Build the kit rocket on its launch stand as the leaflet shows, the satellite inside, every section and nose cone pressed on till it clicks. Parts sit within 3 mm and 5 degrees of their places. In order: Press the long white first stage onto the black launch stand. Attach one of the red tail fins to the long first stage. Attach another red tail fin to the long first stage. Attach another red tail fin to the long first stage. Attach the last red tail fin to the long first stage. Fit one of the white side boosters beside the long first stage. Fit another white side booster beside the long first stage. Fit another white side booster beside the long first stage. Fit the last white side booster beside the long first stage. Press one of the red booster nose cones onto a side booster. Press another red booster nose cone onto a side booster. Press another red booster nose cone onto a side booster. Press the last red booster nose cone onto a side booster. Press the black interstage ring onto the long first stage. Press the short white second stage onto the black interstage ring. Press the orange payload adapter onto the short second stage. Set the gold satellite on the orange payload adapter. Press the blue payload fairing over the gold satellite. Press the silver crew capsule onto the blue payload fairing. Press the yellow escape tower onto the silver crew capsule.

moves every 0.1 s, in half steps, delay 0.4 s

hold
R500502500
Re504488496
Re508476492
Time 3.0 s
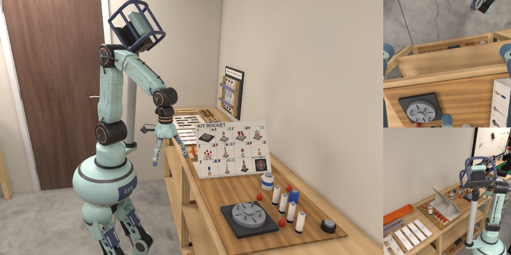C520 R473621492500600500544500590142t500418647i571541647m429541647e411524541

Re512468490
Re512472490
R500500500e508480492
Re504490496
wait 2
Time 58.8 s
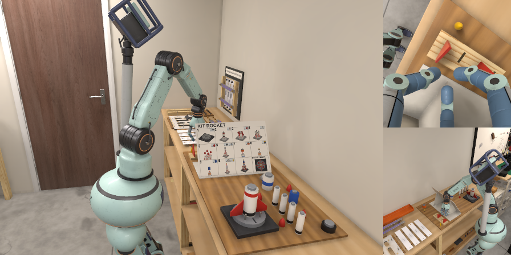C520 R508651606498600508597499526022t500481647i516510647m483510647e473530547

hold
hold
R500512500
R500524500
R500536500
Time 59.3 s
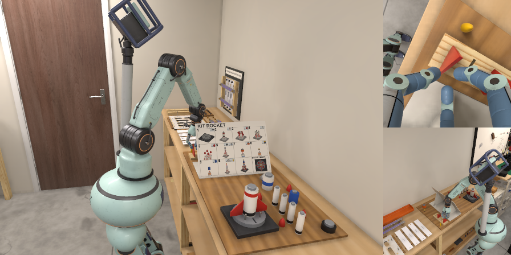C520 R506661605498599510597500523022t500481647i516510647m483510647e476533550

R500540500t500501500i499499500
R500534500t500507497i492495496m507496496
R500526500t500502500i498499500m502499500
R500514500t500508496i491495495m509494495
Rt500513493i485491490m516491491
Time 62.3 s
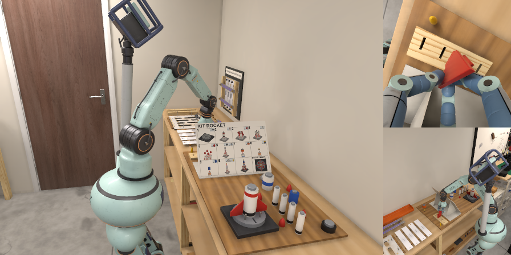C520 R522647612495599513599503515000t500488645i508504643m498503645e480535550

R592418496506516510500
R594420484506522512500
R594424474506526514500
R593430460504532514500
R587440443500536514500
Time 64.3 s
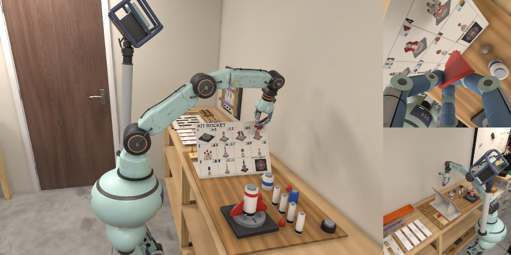C520 R588608561488596523525526407000t500488645i508504643m498503645e512552527

R487552426484552504500
R483552426484552502500
R481552424486550500500
R477554422486552498500
R471558418484552498500
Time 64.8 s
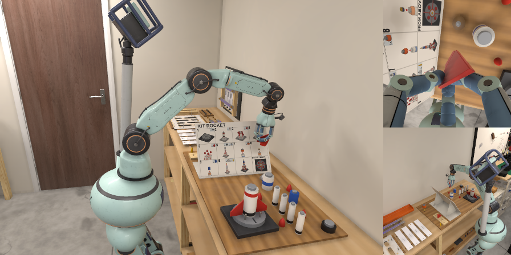C520 R586621540493599515477513404000t500488645i508504643m498503645e507545520

R465558413484552498500
R461560411484550496500
R454560409484548492500
R443558411486544492500
R435554419486540492500
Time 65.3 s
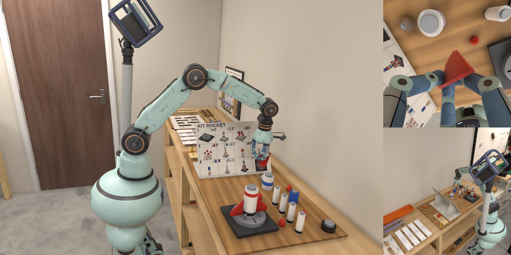C520 R581637518498600504434502425000t500488645i508504643m498503645e503540514

R431548427488534492500
R431538443490526494500
R439528457494520496500
R458528471496514498500
R476528480
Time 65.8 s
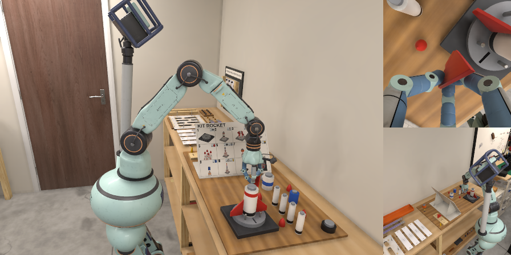C520 R566653494505599491409501459000t500488645i508504643m498503645e498536507

R492518490498502500500
R500506496
R500500500
hold
hold
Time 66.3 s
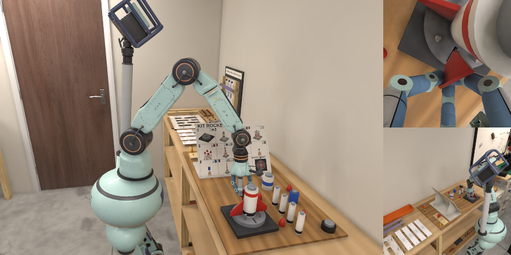C520 R555661484506599486404502472000t500488645i508504643m498503645e494534504

R502502498502502502500
R502504496504504504500
R500508496
R500512500
R500512500
R500510500
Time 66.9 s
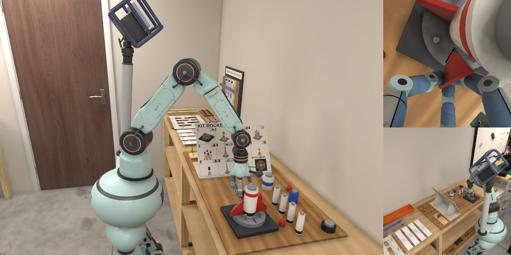C520 R555661484506599486404502472000t500488645i508504643m498503645e495534503

R500510500
R500512500
R500512500
R500512500
R500510500
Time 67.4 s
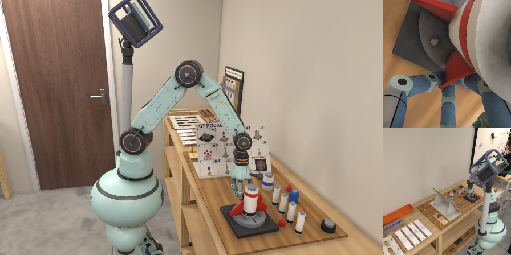C520 R555664483505599487404501474000t500488645i508504643m498503645e497536503

hold
hold
R500502500t500515492i483491489m518488486
Rt500504498i496498498m505497497
Rt500498500i501501500m499501500
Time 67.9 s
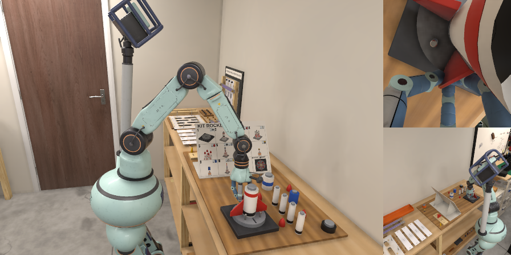C520 R555667483504599487404501474000t500488645i508504643m498503645e499537502

Rt500497500i503501500m497502500
Rt500493500i505503500m492504500
Rt500491501i506503501m487506501
Ri506504502m487505501
Rt500498501i505503502m491503501
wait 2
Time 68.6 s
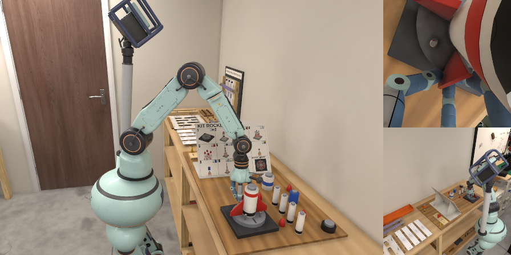C520 R555667483505599487404501473008t500484645i511506644m494506645e499538502

hold
hold
hold
hold
hold
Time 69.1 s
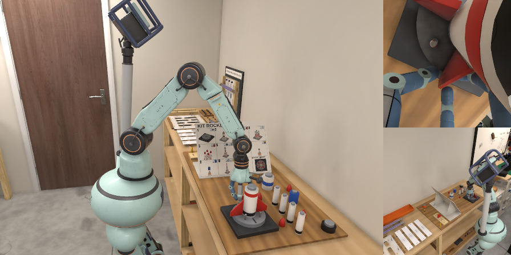C520 R555667483505599487404501473025t500479646i517510646m482510646e499538502

hold
hold
hold
hold
hold
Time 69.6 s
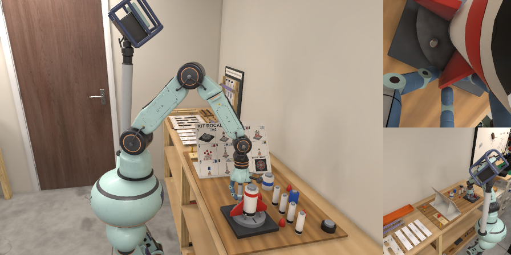C520 R555667483505599487404501473025t500479646i518510646m482511646e499538502

R498478502
R492458506500498500500
R472452510498488494500
R450454513494478486500
R434458525492466482500t500507497i492496496m508495496
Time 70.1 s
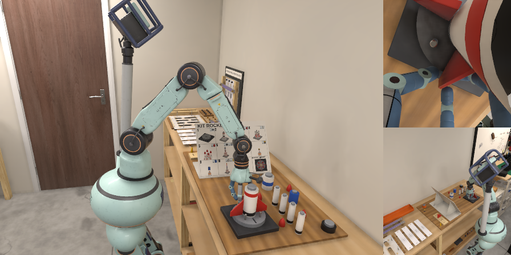C520 R555667483505599487404501473025t500479646i518510646m482511646e499538502

R427464539490458480500t500501500i499500500m501500500
R429466547492452486500t500509496i489494494m512493494
R433468553494448496500t500516492i481489488m520489488
R439468555494448504500t500502499i497498499m503498499
R447468555496448510500t500492505i509505506m491505506
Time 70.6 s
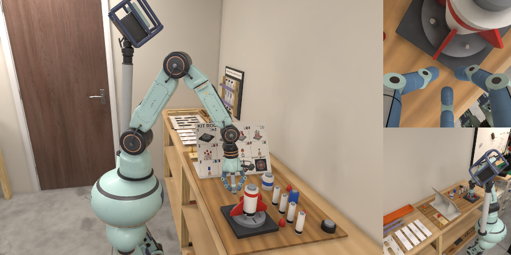C520 R546655486516598486410509458023t500480646i516509646m483510646e483526506

R453468555498448514500t500490505
R459466553498448516500
R463466555500448516500i503502501m497502501
R465466557500448514500
R465466557500448512500
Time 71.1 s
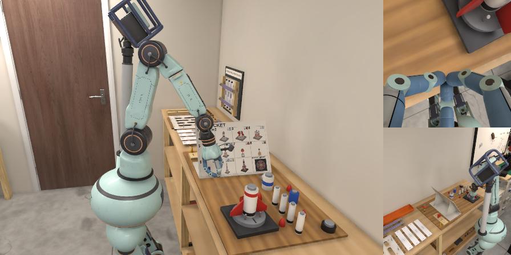C520 R528646500526596490439508421007t500487644i509505643m491505643e458518511

R465466559502446512500
R465468561502446512500
R467468565502446510500
R465468567502446508500
R465470567502446506500
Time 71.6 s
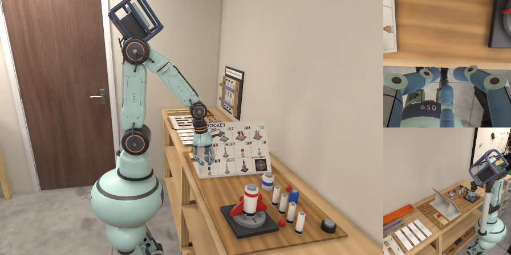C520 R516637515517598498483501401021t500481647i516509646m484509647e443516511

R465474571502446504500
R463476575502446502500
R463478577500446500500
R461480579500446500500
R463484583500446498500
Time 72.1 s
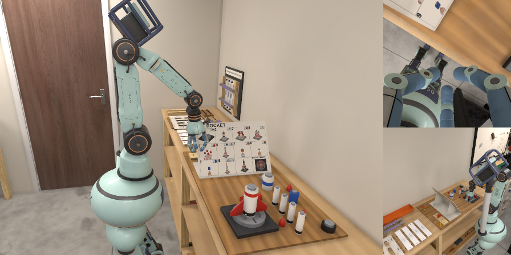C520 R506629531510599504533501406022t500481647i516509646m484509647e433516507

R463486587500448496500
R462490591500448496500
R464494593500446494500
R470500598498446492500
R474506602498448492500
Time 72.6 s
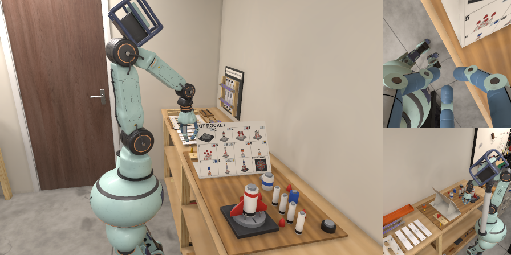C520 R495624552508599507575498434022t500481647i516509646m484509647e433517500

R486514608496446492500
R502520610494448494500
R526530610494454496500
R548540605496460500500
R573546589498468504500
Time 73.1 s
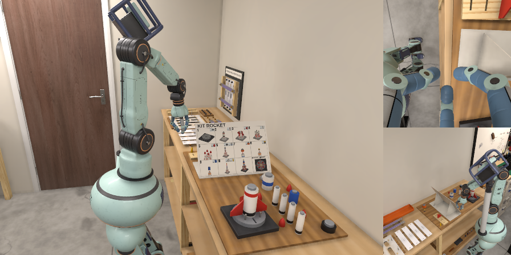C520 R486623576512599510597491478022t500481647i516509646m484509647e444516505

R593552570498478508500
R603556546500490510500
R608562528502498512500
R606566514502502510500
R596568504504504508500
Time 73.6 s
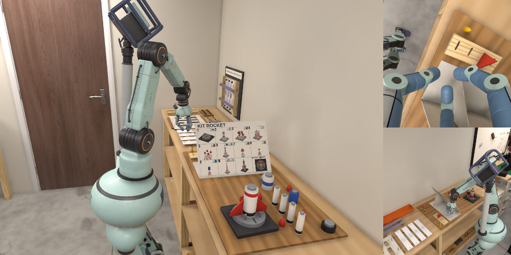C520 R494631604510599509598489518022t500481647i516509646m484509647e458521533

R578566497504502506500
R562562495
R542554497502500500500
R522544498502498500500
R510526498
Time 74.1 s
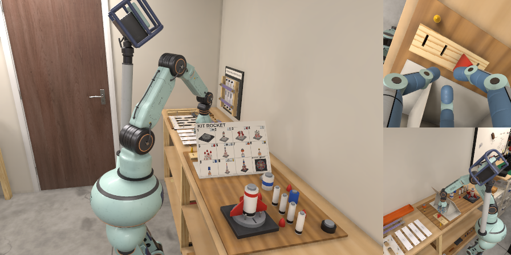C520 R520648611500600509598498522022t500481647i516509646m484509647e478534550

R502510498500500500500
hold
hold
R500512500
R500524500
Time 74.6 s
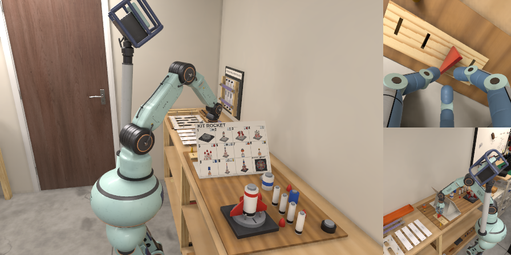C520 R530660611497599510597500523022t500481647i516509646m484509647e488543555

R500534502
R500540500t500501500m501500500
R500536500t500507497i492495496m509495496
R500526500t500503500i498499500m502499500
R500512500t500508496i489494494m511494494
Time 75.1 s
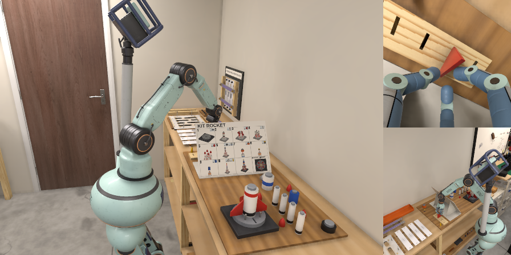C520 R530664611498599510597500523022t500481647i516509646m484509647e489544555

R500504500t500498501i502502501m498501501
Ri503502502m497502502
Rt500495502i506503503m499500503
hold
Rt500499501m504497501
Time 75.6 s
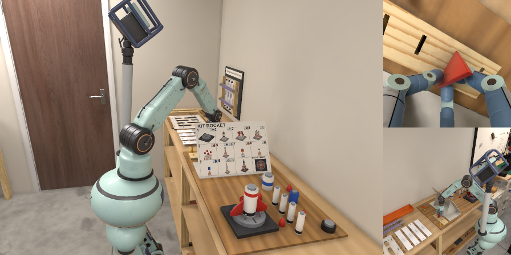C520 R530671611498599510597500523008t500487644i510506644m491506644e491548558

Rm504497500
Rm505497499
Rm506497499
Rt500506497i494496497m507496495
Rt500516492i482489489m518489487
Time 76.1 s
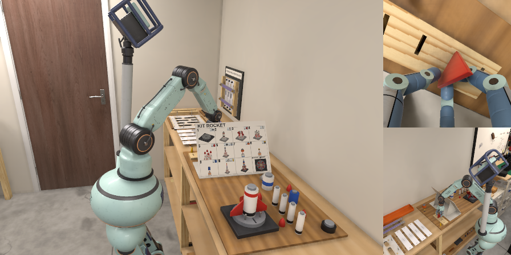C520 R530671611498599510597500523015t500482647i515509646m490506647e491548558

Rt500523487i473484481m526484477
Rt500522487i475486481m525484477
hold
R500500500
hold
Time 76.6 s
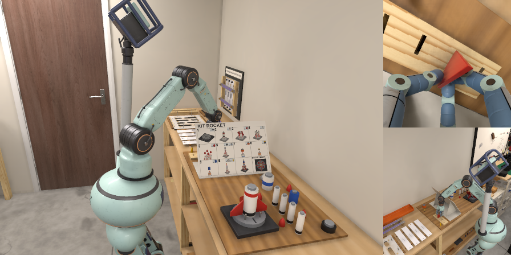C520 R530671611498599510597500523002t500487645i509504643m497503644e491548558

hold
R500480500
R500454500
R500430502500498500500
R500412504498496500500
R502396504498494498500
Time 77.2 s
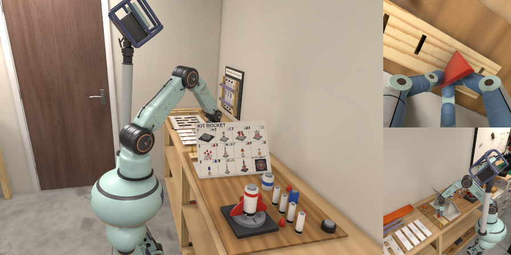C520 R530671611497599510597500523000t500488644i508504643m498504644e491548558

R504384504498492498500
R506380500496488500500
R508380494494486500500
R510382484494484498500
R512384470496484498500
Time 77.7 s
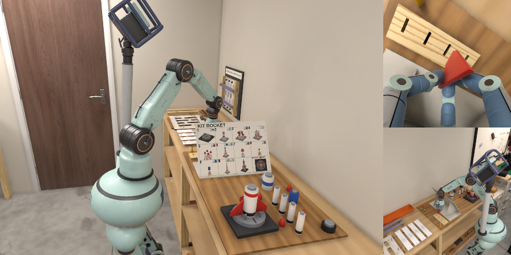C520 R531648612499600509596499526000t500488644i508504643m498504644e485539552

R515392452498484498500
R519400436498484500500
R519410422498486500500
R519420412500490500500
R520432402502496502500
